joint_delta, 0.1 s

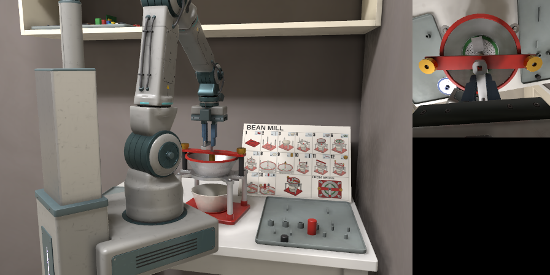R joints -11 3 20 126 -2 51 -2, 365 179 252, 0 0 -100, 55 -83 0, 17. Torso joints 489. Base. Camera -402 -861 495, 58 80 -17, 81 -59 0

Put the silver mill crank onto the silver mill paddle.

R499506500505497489503484 B500500500
